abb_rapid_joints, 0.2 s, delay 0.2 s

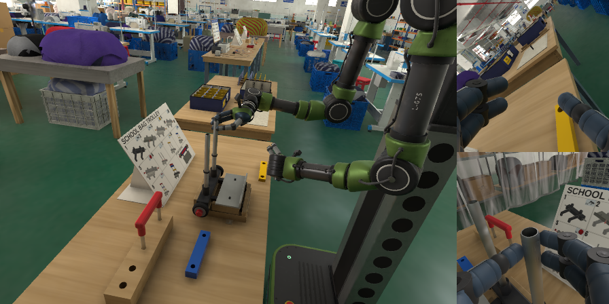R joints -3 -2 98 78 -85 16, 553 3 298, 68 69 -24, 71 -70 1, 14, tips 0 -17 144, 12 14 147, -12 15 147. L joints -29 -14 87 62 -73 -45, 311 -133 154, 21 -97 -8, -70 -9 -71, 49, tips 0 34 145, 12 -33 146, -12 -33 147. Torso joints 707. Base. Camera 371 869 685, 13 -86 -49, -98 -19 7
T_ROB_R: MoveAbsJ [-3.1,-1.7,98.1,78.3,-84.7,16.4], vmax, fine, tool0;
T_ROB_R: g_MoveTo 14.4;
T_ROB_R: Set_thumb [0.0,-17.3,144.5];
T_ROB_R: Set_index [11.5,13.8,146.8];
T_ROB_R: Set_middle [-11.5,14.5,146.5];
T_ROB_L: MoveAbsJ [-29.2,-13.6,87.0,61.6,-73.4,-45.1], vmax, fine, tool0;
T_ROB_L: g_MoveTo 49.5;
T_ROB_L: Set_thumb [0.0,33.9,145.3];
T_ROB_L: Set_index [11.5,-32.7,146.5];
T_ROB_L: Set_middle [-11.5,-32.7,146.7];
Set_torso [706.8];
Set_base [0.0,0.0,0.0];

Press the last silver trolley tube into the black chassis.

T_ROB_R: MoveAbsJ [-0.5,-4.4,101.9,78.6,-87.5,17.0], vmax, fine, tool0;
T_ROB_R: g_MoveTo 37.5;
T_ROB_R: Set_thumb [0.0,-26.6,145.1];
T_ROB_R: Set_index [11.5,27.2,146.2];
T_ROB_R: Set_middle [-11.5,26.3,146.3];
T_ROB_L: MoveAbsJ [-29.5,-9.3,90.8,45.4,-83.0,-49.1], vmax, fine, tool0;
T_ROB_L: g_MoveTo 50.1;
T_ROB_L: Set_thumb [0.0,34.4,145.3];
T_ROB_L: Set_index [11.5,-33.2,146.4];
T_ROB_L: Set_middle [-11.5,-33.2,146.7];
